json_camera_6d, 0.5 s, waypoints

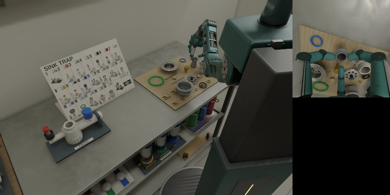R 313 -258 1306, 2 73 68, 45 60 -66, 36, tips 0 -27 136, 23 13 136, -23 13 136. Base. Camera 783, -2 -73 -68
{"arm": {"position": [0.313, -0.258, 1.306], "rotation": [0.892, -0.319, 0.319, 0.451, 0.604, -0.657], "gripper": 0.036, "thumb": [0.000, -0.027, 0.136], "index": [0.023, 0.013, 0.136], "middle": [-0.023, 0.013, 0.136]}, "base": [0.000, 0.000, 0.000]}

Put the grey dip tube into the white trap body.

{"arm": {"position": [0.313, -0.248, 1.315], "rotation": [0.892, -0.312, 0.327, 0.452, 0.598, -0.662], "gripper": 0.037, "thumb": [0.000, -0.027, 0.137], "index": [0.023, 0.013, 0.136], "middle": [-0.023, 0.014, 0.137]}, "base": [0.000, 0.000, 0.000]}
